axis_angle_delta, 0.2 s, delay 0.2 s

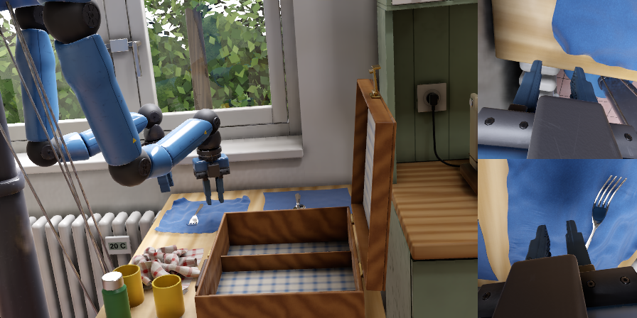R 436 6 64, 0 0 -100, -97 23 0, 24. L 369 217 63, 8 -6 -99, -54 -84 0, 40. Base. Camera -185 -1514 659, 41 87 -28, 89 -45 -10

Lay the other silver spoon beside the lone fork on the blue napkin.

right position: 3.4 -5.4 0.3; rotation: -0.03 0.03 1.00 16.9
left position: 0.0 0.0 0.0
base: 0.0 0.0 0.0
